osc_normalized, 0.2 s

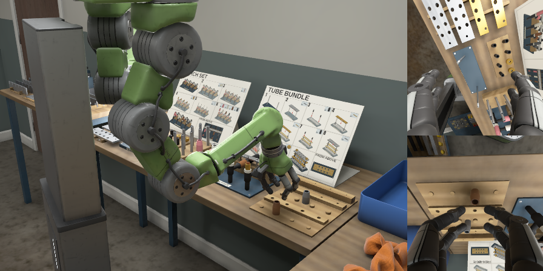R 466 -131 933, 33 10 -94, -29 96 0, 33, tips 19 -25 147, 18 24 147, -18 24 146, -18 -24 147. L 301 588 1069, 0 0 -100, 100 -9 0, 126, tips 18 74 147, 18 -74 147, -18 -74 147, -18 74 147. Base. Camera -263 -995 1529, 44 82 -35, 88 -48 0

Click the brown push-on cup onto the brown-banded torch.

[0.000, -0.001, -0.097, 0.000, 0.000, 0.000, 0.48, 0.000, 0.000, 0.000, 0.000, 0.000, 0.000, 0.000, 0.000, 0.000, 0.000, 0.000, 0.000, 0.000, 0.000, 0.000, 0.000, 0.000, 0.000, -1.00, 0.000, 0.000, 0.000, 0.000, 0.000, 0.000, 0.000, 0.000, 0.000, 0.000, 0.000, 0.000, 0.000, 0.000, 0.000]
